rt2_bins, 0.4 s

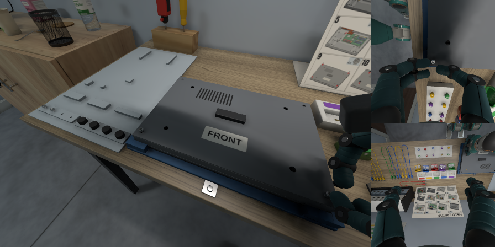R 398 -388 484, 0 0 -100, 0 100 0, 126, tips 0 -75 146, 12 74 147, -12 74 147. L 295 -137 48, -4 0 -100, 100 0 -4, 9, tips 0 14 130, 12 -13 131, -12 -12 131. Base. Head 22 49. Camera 179 29 237, 61 24 -75, 37 -93 0

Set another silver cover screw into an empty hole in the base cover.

0 128 128 128 128 128 128 0 128 128 128 128 128 128 128 128 128 128 191 150 128 128 128 237 128 128 128 128 128 128 128 128 128 128 128 128 128 128
